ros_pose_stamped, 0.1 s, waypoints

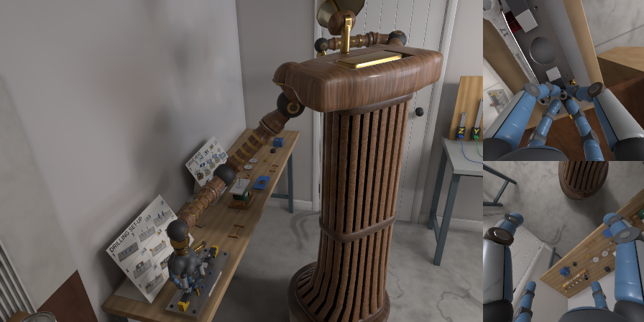R 497 -229 532, 0 0 -100, 71 71 -1, 195, tips 0 -110 179, 109 0 179, 0 109 179, -109 0 179. L -97 869 87, 0 0 -100, -40 -92 0, 23, tips 0 21 179, 21 0 179, 0 -21 179, -22 0 179. Base. Camera -1193 1048 1195, 82 -35 -46, -43 -90 -8
right_pose: {position: {x: 0.4974, y: -0.2292, z: 0.5316}, orientation: {x: -0.383, y: -0.924, z: 0.003, w: 0.000}}
right_gripper: {position: 0.1954}
right_thumb: {thumb_x: 0.0000, thumb_y: -0.1096, thumb_z: 0.1789}
right_index: {index_x: 0.1094, index_y: 0.0000, index_z: 0.1790}
right_middle: {middle_x: 0.0000, middle_y: 0.1094, middle_z: 0.1790}
right_ring: {ring_x: -0.1094, ring_y: 0.0000, ring_z: 0.1790}
left_pose: {position: {x: -0.0965, y: 0.8691, z: 0.0869}, orientation: {x: -0.979, y: 0.203, z: 0.000, w: 0.002}}
left_gripper: {position: 0.0232}
left_thumb: {thumb_x: 0.0000, thumb_y: 0.0213, thumb_z: 0.1791}
left_index: {index_x: 0.0214, index_y: -0.0002, index_z: 0.1787}
left_middle: {middle_x: -0.0004, middle_y: -0.0214, middle_z: 0.1788}
left_ring: {ring_x: -0.0217, ring_y: 0.0001, ring_z: 0.1792}
base: {forward: 0.0000, left: 0.0000, turn_left: 0.000}

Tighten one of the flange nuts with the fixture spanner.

right_pose: {position: {x: 0.4973, y: -0.2295, z: 0.5315}, orientation: {x: -0.378, y: -0.926, z: 0.003, w: 0.001}}
left_pose: {position: {x: -0.0966, y: 0.8698, z: 0.0879}, orientation: {x: -0.978, y: -0.208, z: 0.002, w: -0.002}}
left_gripper: {position: 0.0230}
left_thumb: {thumb_x: 0.0000, thumb_y: 0.0214, thumb_z: 0.1791}
left_index: {index_x: 0.0209, index_y: -0.0003, index_z: 0.1786}
left_middle: {middle_x: -0.0004, middle_y: -0.0212, middle_z: 0.1787}
left_ring: {ring_x: -0.0216, ring_y: 0.0001, ring_z: 0.1792}
